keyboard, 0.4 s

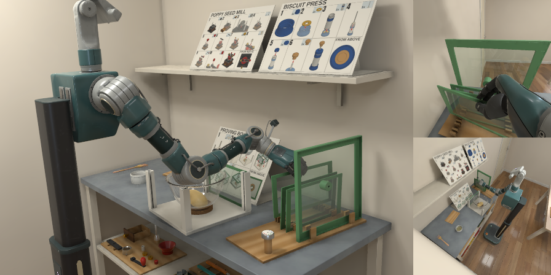R 335 508 1537, 61 76 20, 48 -15 -87, 0, tips 16 38 124, 21 54 125, 4 53 124, -13 52 122, -27 55 109. Base. Camera 710, -1 23 97, 100 5 0

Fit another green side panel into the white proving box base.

> a30 r41 w14 i1 q16 x1 ring -1 -1 -1
